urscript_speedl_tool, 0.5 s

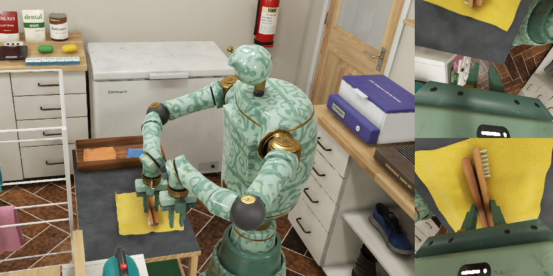R -113 1111 1381, 0 100 0, -96 0 -26, 29. L -14 1018 1199, 1 100 1, 96 -1 28, 22. Base. Camera 1132, 4 50 87, 100 -8 0

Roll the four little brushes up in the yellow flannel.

speedl(in_tool([-0.010, 0.039, 0.000, 0.00, 0.00, 0.02]), a=5) # right
rq_move(196) # right
speedl(in_tool([0.000, 0.000, 0.000, 0.00, 0.00, 0.00]), a=5) # left
rq_move(205) # left
set_base([0.000, 0.000, 0.000])
